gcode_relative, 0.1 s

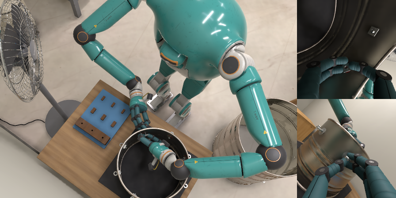R 422 139 129, 51 83 21, 47 -47 75, 0, tips 0 -3 144, 12 8 147, -12 3 145. L 443 165 130, -3 -83 -56, 45 -51 73, 6, tips 0 14 130, 12 -5 130, -12 -14 130. Base. Camera 644 344 1253, -27 -24 -93, -74 68 4

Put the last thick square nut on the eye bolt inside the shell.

T1 G91 G1 X0.7 Y-0.2 Z1.2 A-6.1 B-10.4 C0.5 S0.0
T2 G91 G1 X-0.6 Y-1.0 Z0.5 A0.0 B0.0 C0.0 S2.3
